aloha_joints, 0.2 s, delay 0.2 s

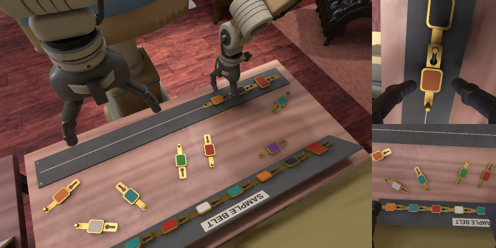R joints 130 1 -116 85 -69 41 82, 399 -94 323, 0 0 -100, 0 100 0, 126, tips 0 -74 146, 0 74 147. L joints 80 39 -111 127 -71 -23 5, 255 249 51, 1 -1 -100, 99 17 0, 44, tips 0 30 146, 0 -30 147. Torso joints 541. Base. Camera 624 -75 644, -45 23 -86, 44 90 1
[1.399, 0.680, -1.933, 2.210, -1.247, -0.407, 0.090, 0.35, 0.000, 0.030, 0.146, 0.000, -0.030, 0.147, 2.263, 0.026, -2.019, 1.489, -1.208, 0.709, 1.438, 1.00, 0.000, -0.074, 0.146, 0.000, 0.074, 0.147, 0.541, 0.000, 0.000, 0.000]

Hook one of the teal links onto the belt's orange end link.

[1.416, 0.825, -1.912, 2.150, -1.229, -0.363, 0.614, 0.34, 0.000, 0.031, 0.146, 0.000, -0.030, 0.147, 2.264, 0.026, -2.020, 1.488, -1.209, 0.710, 1.437, 1.00, 0.000, -0.074, 0.146, 0.000, 0.074, 0.147, 0.540, 0.000, 0.000, 0.000]
